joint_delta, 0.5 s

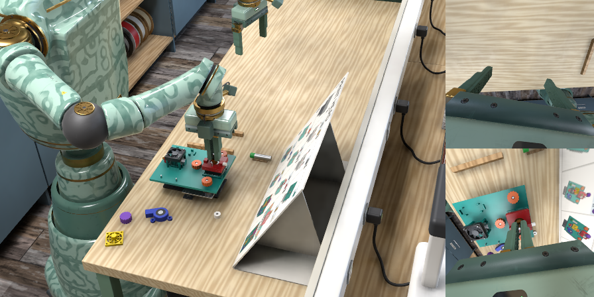R joints 86 34 -87 96 115 -106 6, 489 -151 108, 1 0 -100, 100 0 1, 7. L joints 95 65 -92 113 121 -105 65, 431 317 151, 1 0 -100, -29 -96 0, 110. Torso joints 357. Base. Camera 973 -1252 1055, -31 73 -61, 94 34 -6

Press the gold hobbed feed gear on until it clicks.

R483497499490482512487502 L501497500495502498499500 T499 B500500500
